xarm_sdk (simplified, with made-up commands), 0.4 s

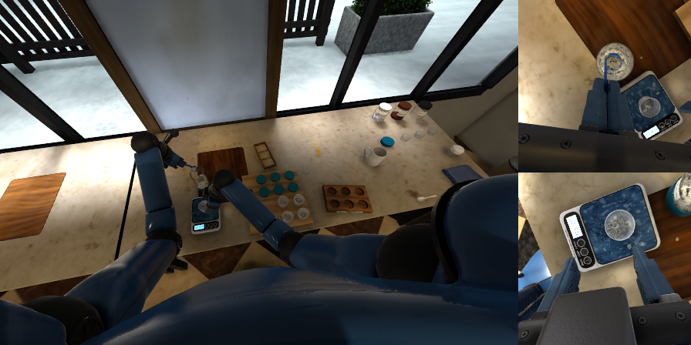R 461 139 159, 7 41 -91, 98 -17 0, 66. L 624 233 259, 30 -17 -94, -71 -70 -10, 6. Base. Head -10 57. Camera 99 -12 922, 53 -10 -84, -18 -98 0
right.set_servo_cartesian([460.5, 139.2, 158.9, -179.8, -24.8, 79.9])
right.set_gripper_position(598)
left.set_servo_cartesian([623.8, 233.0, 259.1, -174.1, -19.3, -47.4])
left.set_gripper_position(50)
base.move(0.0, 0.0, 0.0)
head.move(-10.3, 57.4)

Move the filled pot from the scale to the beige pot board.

right.set_servo_cartesian([478.8, 159.9, 127.7, -179.9, -21.9, 74.0])
left.set_servo_cartesian([623.0, 232.9, 259.8, -174.1, -19.3, -47.4])
left.set_gripper_position(0)
base.move(0.1, 0.0, 0.0)
head.move(-10.3, 57.3)
